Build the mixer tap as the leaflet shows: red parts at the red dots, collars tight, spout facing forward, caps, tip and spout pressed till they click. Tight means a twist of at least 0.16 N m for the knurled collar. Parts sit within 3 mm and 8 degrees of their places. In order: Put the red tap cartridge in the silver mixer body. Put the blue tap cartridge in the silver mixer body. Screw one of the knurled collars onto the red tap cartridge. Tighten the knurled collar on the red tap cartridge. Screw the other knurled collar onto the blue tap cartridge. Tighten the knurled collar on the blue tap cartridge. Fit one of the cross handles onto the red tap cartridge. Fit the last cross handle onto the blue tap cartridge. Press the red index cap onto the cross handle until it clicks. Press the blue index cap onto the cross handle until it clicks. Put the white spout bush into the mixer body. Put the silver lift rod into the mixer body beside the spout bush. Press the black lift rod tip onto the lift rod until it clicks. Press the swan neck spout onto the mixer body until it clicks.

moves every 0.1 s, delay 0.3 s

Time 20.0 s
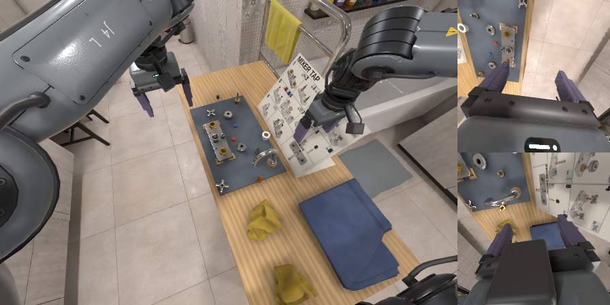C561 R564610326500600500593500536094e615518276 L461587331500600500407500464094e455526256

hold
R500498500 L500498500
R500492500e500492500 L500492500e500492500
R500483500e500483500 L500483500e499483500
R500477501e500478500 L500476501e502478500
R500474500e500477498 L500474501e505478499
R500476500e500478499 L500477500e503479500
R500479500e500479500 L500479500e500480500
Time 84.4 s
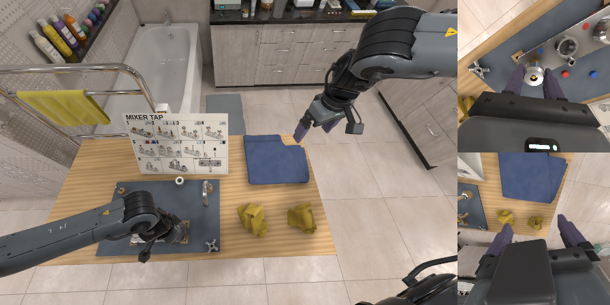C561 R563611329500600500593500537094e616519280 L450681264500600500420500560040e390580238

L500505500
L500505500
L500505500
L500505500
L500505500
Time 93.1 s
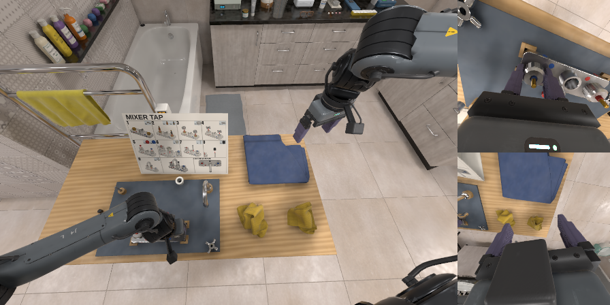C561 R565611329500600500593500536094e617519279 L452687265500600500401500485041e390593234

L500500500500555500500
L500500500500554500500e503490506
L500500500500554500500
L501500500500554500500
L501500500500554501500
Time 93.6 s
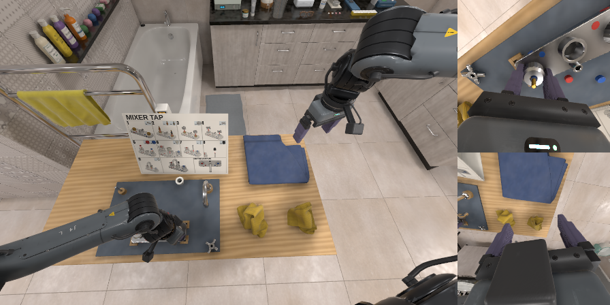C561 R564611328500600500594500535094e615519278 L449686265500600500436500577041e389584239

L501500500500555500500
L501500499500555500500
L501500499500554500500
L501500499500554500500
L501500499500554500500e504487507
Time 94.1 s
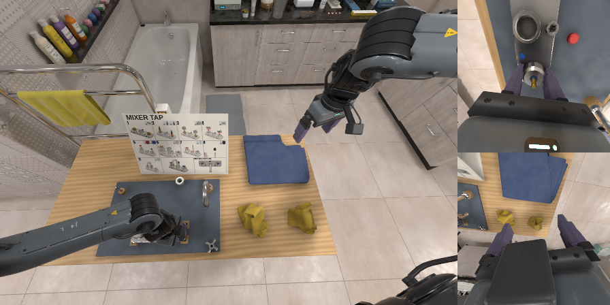C561 R564611328500600500594500535094e615519278 L449687265500600500535500594041e391580241

L500500499500554500500
L500500499500554500500
L500500499500555500500
L500500499500555500500
L500500499500554500500e500502499
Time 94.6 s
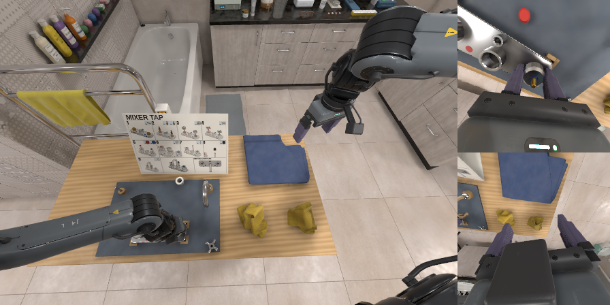C561 R564614328500600500593500536094e616522278 L450690265500600500598500518041e393577244

L500500499500554500500
L500500499500554500500e499501499
L500500499500554500500e497502498
L500500499500554500500
L499500499500555500500e498501498
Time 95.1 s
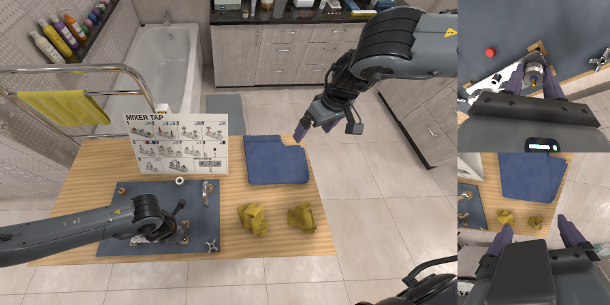C561 R564611328500600500594500535094e615519278 L450687265500600500565500424041e393573245

L499500499500554500500
L499500500500553500500
L499500500500545500500
L500500500500535500500
L500500500500520500500
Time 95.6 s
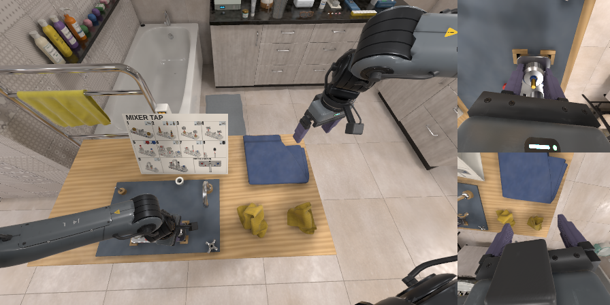C561 R564611328500600500594500535094e615519278 L450687265500600500467500405041e394572246

hold
hold
L500500500500500500513
hold
hold
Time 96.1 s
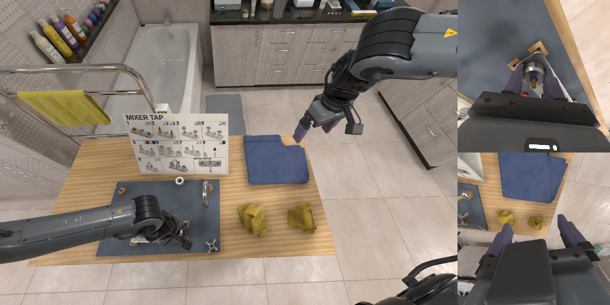C561 R563612329500600500593500537094e616519280 L450687264500600500432500427041e396571245

hold
hold
hold
L499500500500496500500
L500500500500476500500
L500500500500454500500
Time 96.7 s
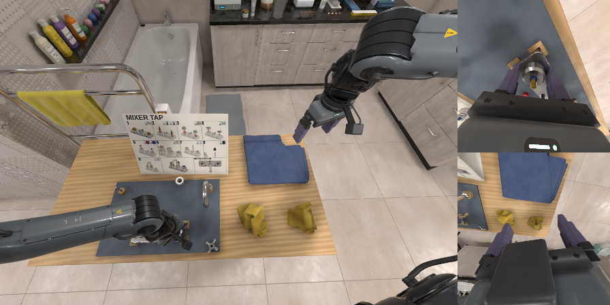C561 R563612329500600500593500537094e616519280 L450687264500600500432500427054e396571245

L500501500500445500500
L500500500500443500500e495511494
L500500500500443500500
L500500500500443500500
L500500500500443500500
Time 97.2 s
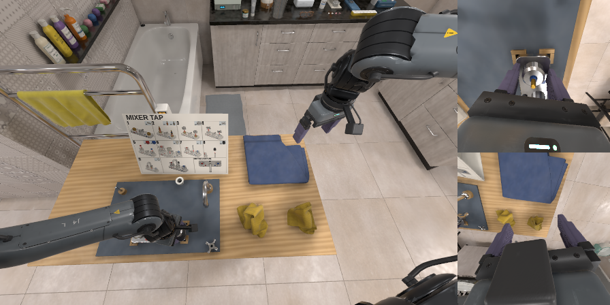C561 R563612329500600500593500537094e616519280 L450687264500600500505500400054e394576242

L500500500500443500500e497509495
L500500500500443500500
L500500500500444500500
L500500500500444500500
L501500501500443500500
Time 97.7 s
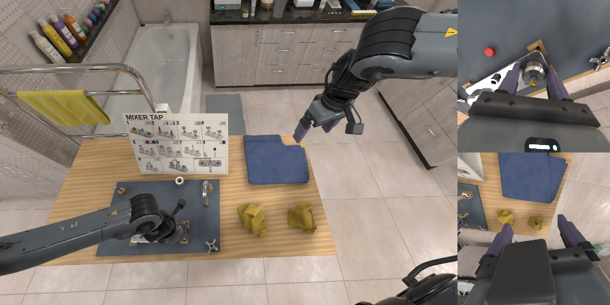C561 R563611329500600500593500537094e616519280 L450687264500600500591500459054e391582239

L500500500500443501500e499508497
L500501499500443501500
L500500500500443500500
L500500500500443500500
L500500501500443500500e499507496
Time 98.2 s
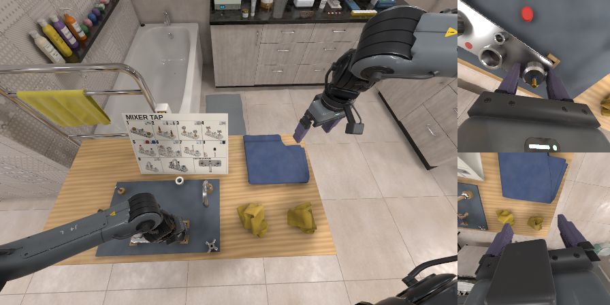C561 R565611329500600500593500536094e617519279 L452687265500600500579500561054e391587237

L500500500500443500500e500498501
L500500500500443500500e500496502
L501500500500443500500
L500500500500444500500e500500500
L500500500500444500500e499497501
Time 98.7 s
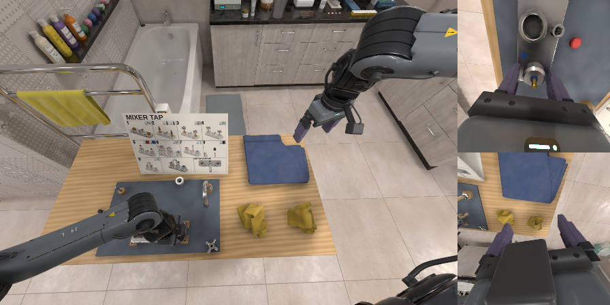C561 R564611328500600500594500535094e615519278 L449687265500600500483500598054e388589236

L500500500500443500500
L501500500500443500460e500499501
L500500500500443500460e500496502
L500500501500447500460
L500500499500467499500
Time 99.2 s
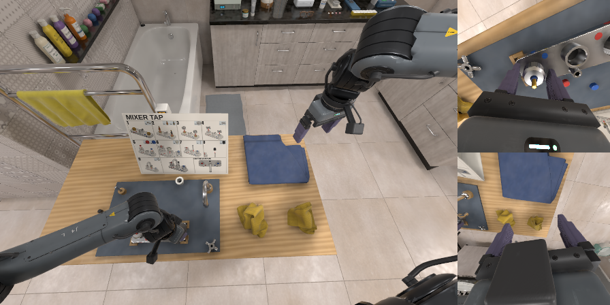C561 R564614328500600500593500536094e616522278 L450690264500600500402500519054e389593235

L500500500500489500460
L500500499500499500490
L500500499500500500490
L500500499500500500490
hold
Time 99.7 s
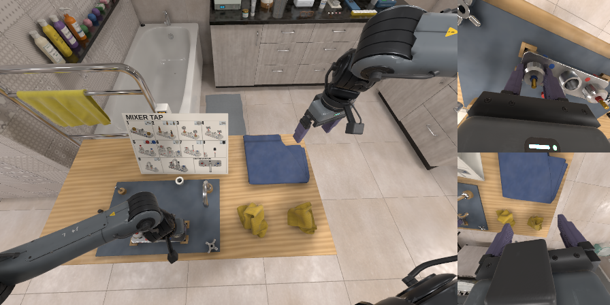C561 R564614328500600500593500536094e615522278 L450690264500600500402500479041e389594234

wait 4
L500500499500524500500e500493503
L500500499500547500500
L500500499500554500500
L500500499500552500500e501492504
L500500499500539500500
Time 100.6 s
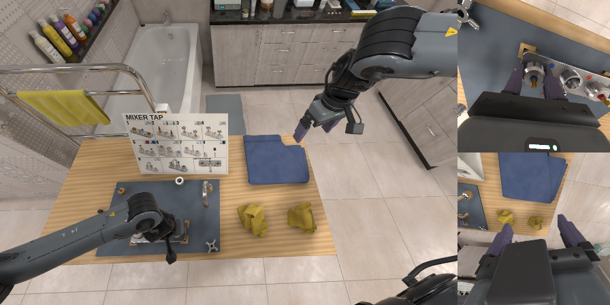C561 R564614328500600500593500536094e615522278 L450690264500600500400500503041e389592235

L500500499500526500500
L500500499500519500500
L500500499500518500500
L500500499500518500500e501494503
L500500500500518500500
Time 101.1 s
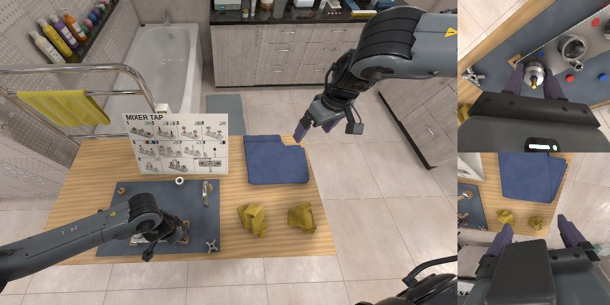C561 R564611328500600500594500535094e615519278 L449687265500600500429500571041e389586238

L500500499500518500500
L500500499500518500500
L500500499500518500500
L500500500500518500500
L500500500500518500500
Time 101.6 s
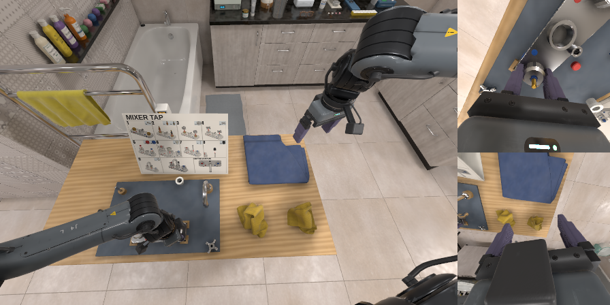C561 R564611328500600500594500535094e615519278 L449687265500600500457500591041e389584239

L500500500500520500500
L500500500500533500500e503492505
L500500500500544500500
L500500500500537500500
L500500500500525500500
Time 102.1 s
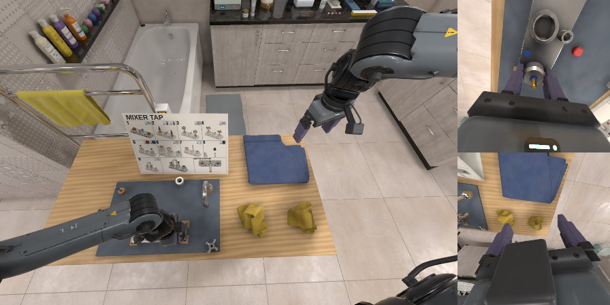C561 R563611329500600500593500537094e616519280 L450687264500600500494500600041e391582238

L500500500500519500500
L500500500500518500500e503494504
L500500500500518500500
L500500500500521500500
L500500500500533500500
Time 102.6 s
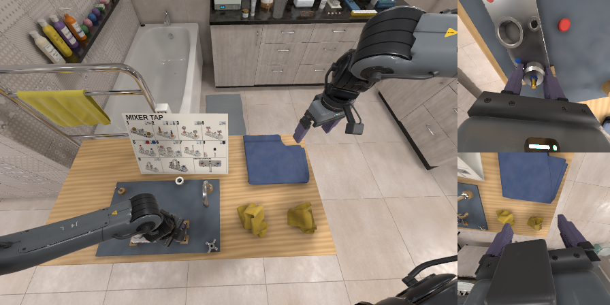C561 R563611329500600500593500537094e616519280 L450687264500600500549500587041e392579240

L500500500500544500500
L500500500500538500500e504492505
L500500500500525500500
L500500500500519500500
L500500500500518500500
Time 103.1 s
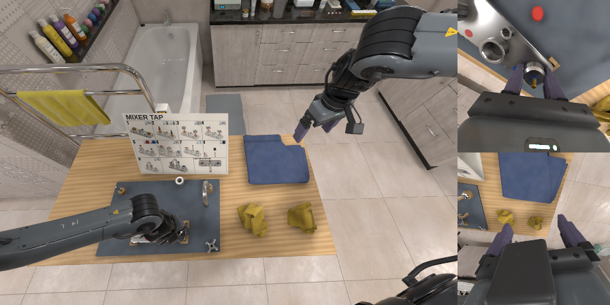C561 R565611329500600500593500536094e617519279 L452687265500600500590500543041e395576244

L500500500500518500500
L500500500501520500500
L500500500501533500500e499500499
L500500500500545500500
L500500500500538500500
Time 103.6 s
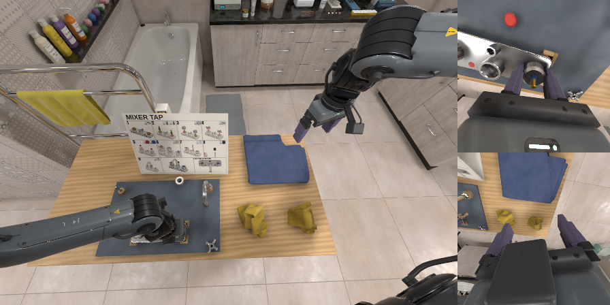C561 R564614328500600500593500536094e615522278 L450690264500600500600500506041e394576244

L500500500500525500500
L500500500500519500500e500503499
L500500500500518500500e497508496
L500500500500517500500
L500500500500520500500
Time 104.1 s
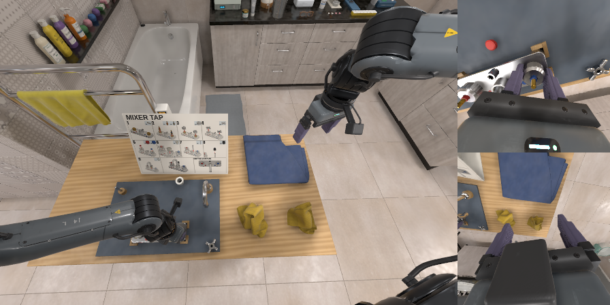C561 R563611329500600500593500537094e616519280 L450688264500600500585500448041e395573244

L500500500500533500500
L500500500500547500500e498500499
L500500500500553500500
L500500500500552500500e498504498
L500500500500539500500
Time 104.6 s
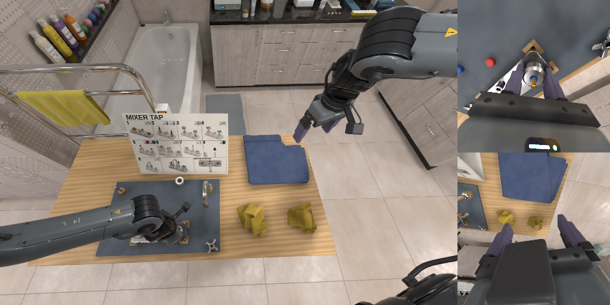C561 R564611328500600500594500535094e615518278 L449687265500600500548500412041e394573245

L500500500500525500500
L500500500500519500500
L500500500500518500500
L500500500500518500500
L500500500500519500500
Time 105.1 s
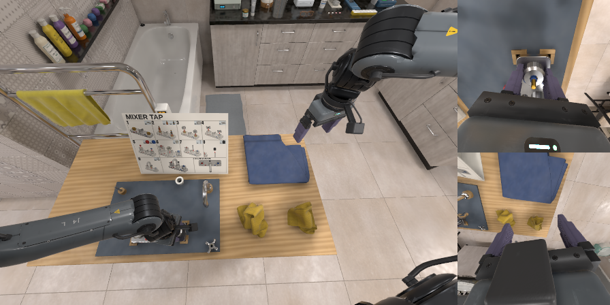C561 R565611329500600500593500536094e617519279 L451687265500600500477500403041e396573245

L500500500500525500500
L500500500500529500500
L500500500500520500500
hold
hold
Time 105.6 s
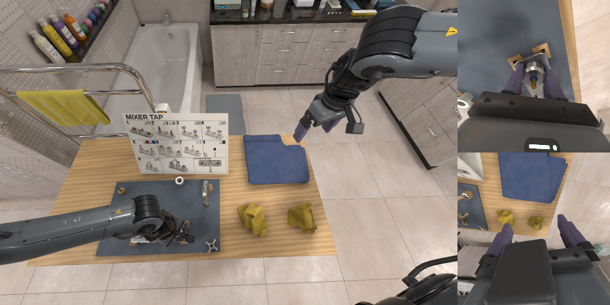C561 R564614328500600500593500536094e615522278 L450690264500600500439500421041e396573246

hold
L500500500500500500512
hold
hold
hold
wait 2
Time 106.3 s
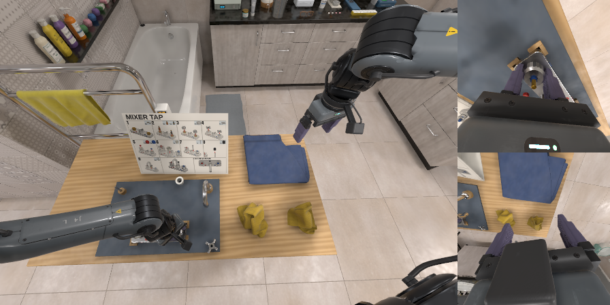C561 R564614328500600500593500536094e615522278 L450690264500600500430500429041e396573246

L500500500500487500500
L500500500500465500500
L500500499500451500500
L500500499500447500500
L500500500500446500500
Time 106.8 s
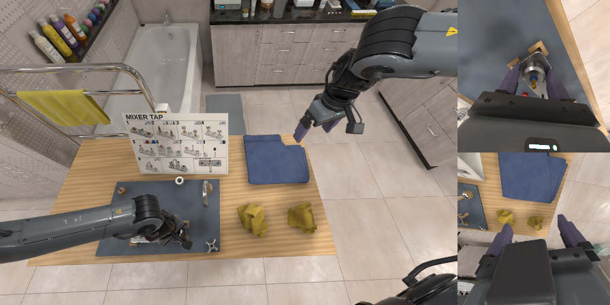C561 R564614328500600500593500536094e615522278 L450690264500600500442500419053e395575245

L500500501500446500500e496508495
L501500500500446500500
L500500500500446500500
L500501499500446500500
L500500500500446500500
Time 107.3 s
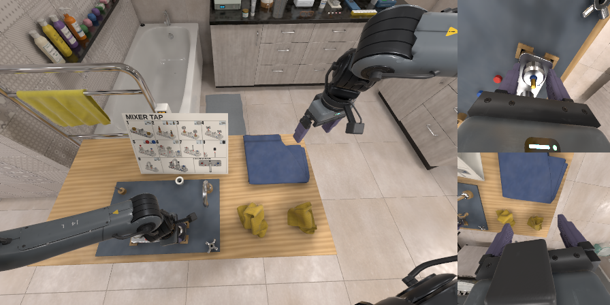C561 R565611329500600500593500536094e617519279 L452687265500600500539500408053e394578243

L500500500500446500500
L499500500500446501500e499508497
L500500500500446501500
L501500501500447500500
L500501500500446500500
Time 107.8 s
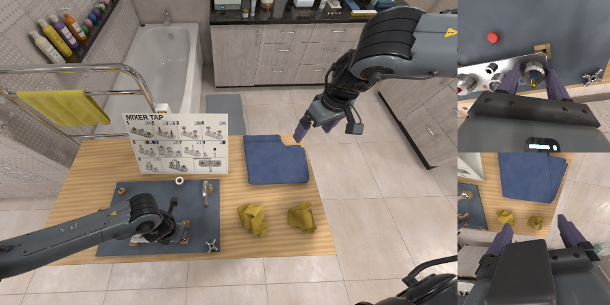C561 R564611328500600500594500535094e615519278 L449687265500600500600500497053e389584239

L500500500500446500500e499507496
L500500500500446500500
L500500500500446500500
L500500499500446500500e500504498
L500500500500446500500e500496502
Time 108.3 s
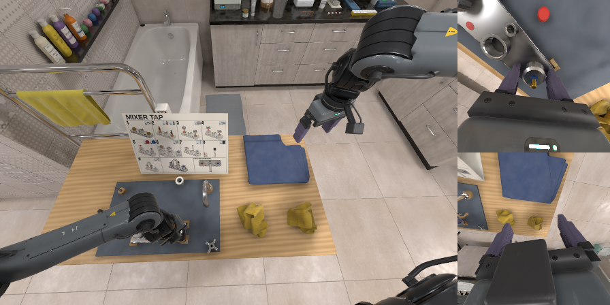C561 R565611329500600500593500536094e617519279 L452687265500600500561500579053e391589236

L500500500500446500500
L500500500500446500500e501504499
L500500500500446500500e501497502
L500500500500446500500
L500500500500447500460e500503499
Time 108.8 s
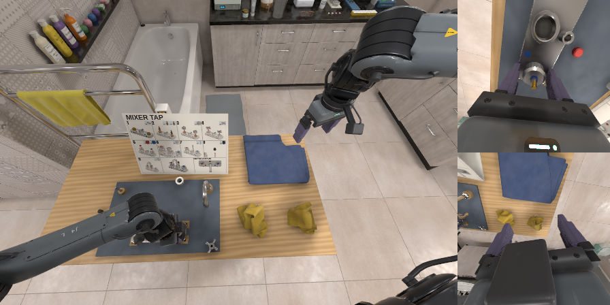C561 R564611328500600500594500535094e615519278 L449687265500600500464500593053e388591235

L500500500500446500460e500497502
L500500501500458500460e500495503
L501500500500481499500
L501500499500495499460
L500499499500500500490
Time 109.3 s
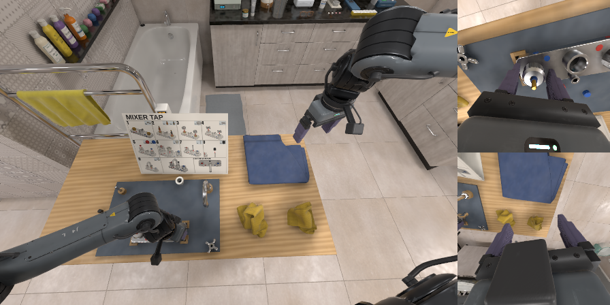C561 R563611329500600500593500537094e616519280 L450687264500600500401500517053e390590234

L500499499499501500490
L500499499499500500490
L500499500500500500500
hold
hold
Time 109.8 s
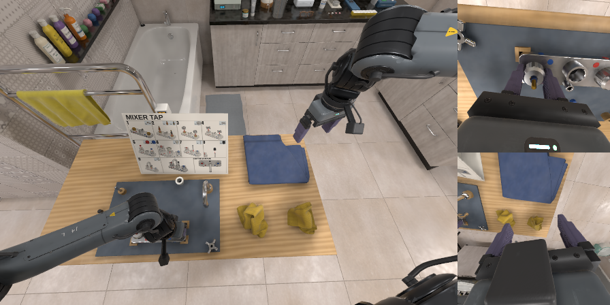C561 R564614328500600500593500536094e615522278 L450690264500600500400500508041e389593235

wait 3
L500500499500523500500
L500500499500547500500e501492504
L500500499500554500500
L500500499500554500500
L500500499500554500500e502489506
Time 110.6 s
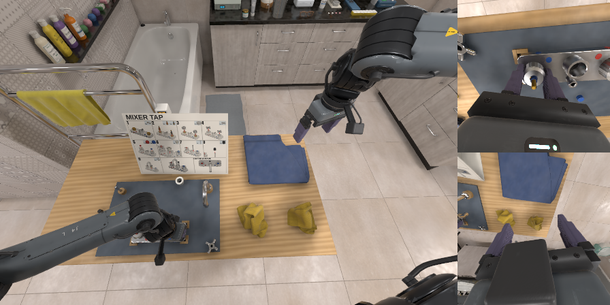C561 R564614328500600500593500536094e615522278 L450690264500600500414500551041e389591236

L500500499500554500500
L500500499500554500500
L500500499500554500500e503489506
L500500499500555500500
L500500499500553500500
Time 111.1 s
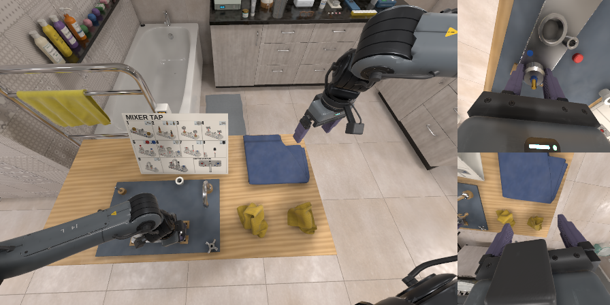C561 R564614328500600500593500536094e616522278 L450690264500600500490500600041e390586239

L500500499500546500500e505491506
L500500499500540500500
L500500499500537500500
L500500499500537500500
L500500499500536500500e504491505
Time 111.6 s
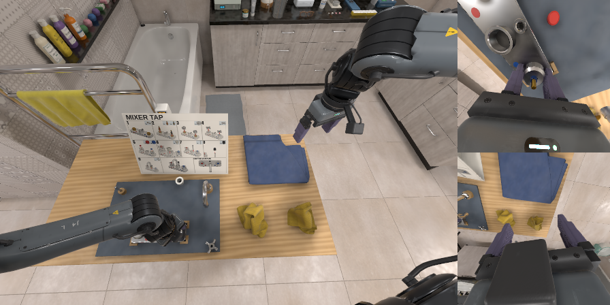C561 R564614328500600500593500536094e615522278 L450690264500600500574500567041e392581242

L500500499500536500500
L500500499500536500500
L500500499500536500500e498500499
L500500499500537500500
L500500499500537500500
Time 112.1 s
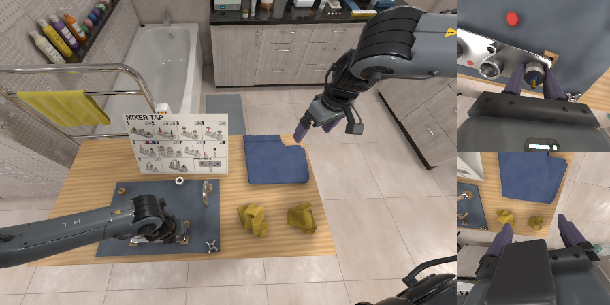C561 R564611328500600500594500535094e615519278 L449688265500600500600500504041e393574245

L500500499500536500500
L500500499500536500500e498503498
L500500499500536500500
L500500499500536500500
L500500499500536500500e499501499
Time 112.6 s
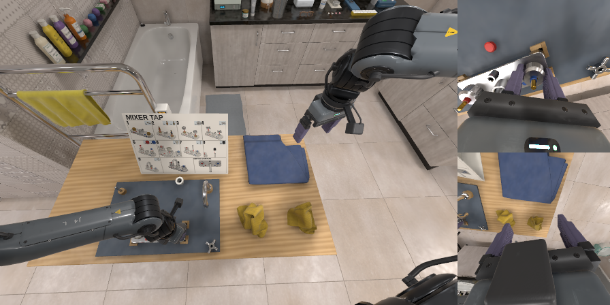C561 R564611328500600500594500535094e615519278 L449687265500600500579500438041e394573245

L500500499500536500500e498506497
L500500499500536500500
L500500499500537500500
L500500499500537500500e499501499
L500500499500536500500
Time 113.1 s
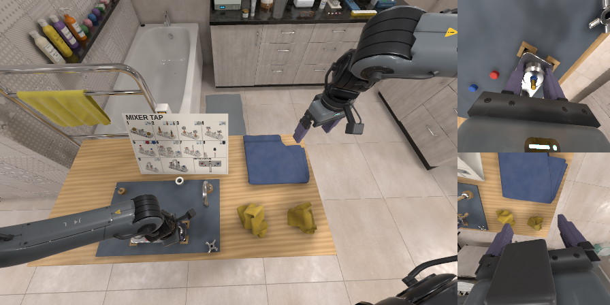C561 R564611328500600500594500535094e615519278 L449688265500600500521500402041e394574245

L500500499500488500500e503498502
hold
hold
hold
hold
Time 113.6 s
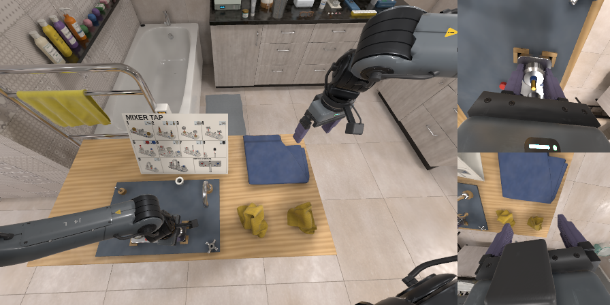C561 R564614328500600500593500536094e616522278 L450691264500600500505500400040e395576245

L500500500500504500500
L500500500500509500500e498503498
L500500500500511500500
L500500499500510500500e497504497
L500500499500507500500
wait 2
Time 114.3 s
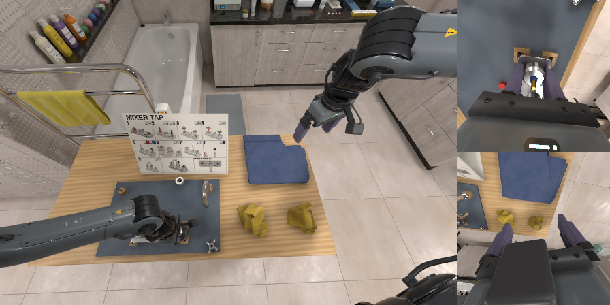C561 R563611329500600500593500537094e616519280 L450688264500600500498500400041e394575243

L500500500500503500513
hold
hold
hold
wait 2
L500495500
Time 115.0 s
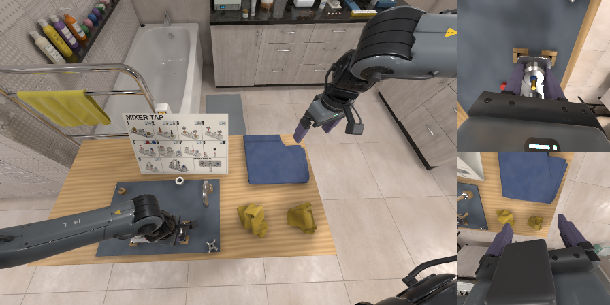C561 R564611328500600500594500535094e615519278 L449688265500600500492500400053e393575245

L500486500
L500476500
L500466501
L493466501499497500516
L480474502499492500500
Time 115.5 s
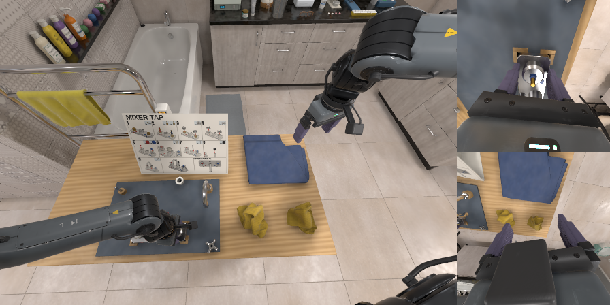C561 R563611329500600500593500537094e616519280 L450684264500600500493500400054e393571242

L465486502500485500500
L451495504500478500500
L442501504500475500500
L438504505500473500500
L438505505500475500500
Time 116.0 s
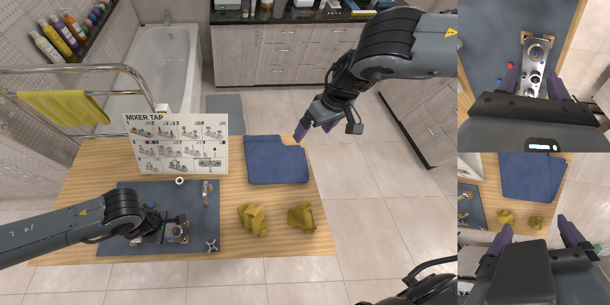C561 R564611328500600500594500535094e615519278 L438670266500600500508500400069e382563232

L439505505500478501500
L441507504500484501500e491509476
L444512504500492500500
L456519503
L474526503
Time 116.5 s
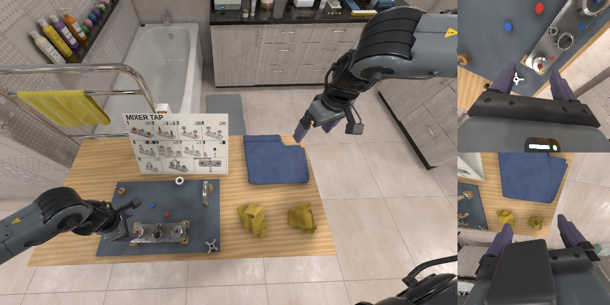C561 R563611329500600500593500537094e616519280 L405673267500600500553500415070e374567210

L489528501
L497522500
L500513500
hold
L500501500
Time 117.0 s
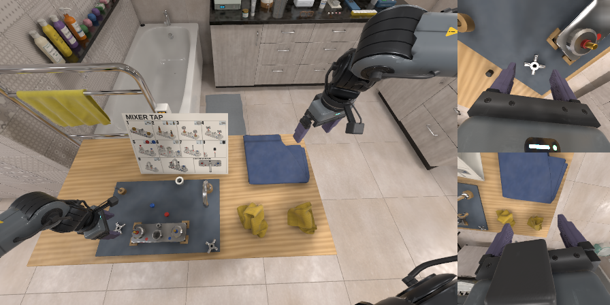C561 R564614328500600500593500536094e615522278 L388687269501600500556499417070e373575211

hold
hold
L500505498500498500500
L500509497500497501500
L500512497500497501500
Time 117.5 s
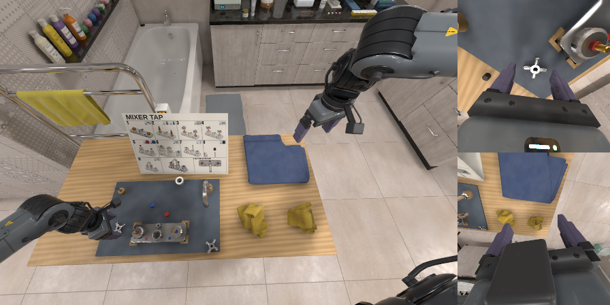C561 R565611329500600500593500536094e617519279 L390687270500600500555500417070e375573212

L500512499
L500510500
L500506500500500500460
L500503500500500500460
L500501500500500500460
